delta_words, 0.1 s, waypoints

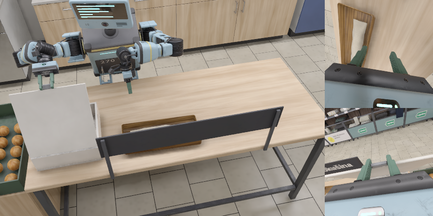R -568 924 1064, 18 35 -92, -98 0 -19, 40. L -226 1158 1296, 6 97 -25, -21 26 94, 62. Base. Camera 1386, -2 71 70, 100 3 0

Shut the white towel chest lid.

R left 8 down 15 away 46 tipaway 5 tipleft 1 close 6 L up 1 away 1 tipaway 0 B500501500
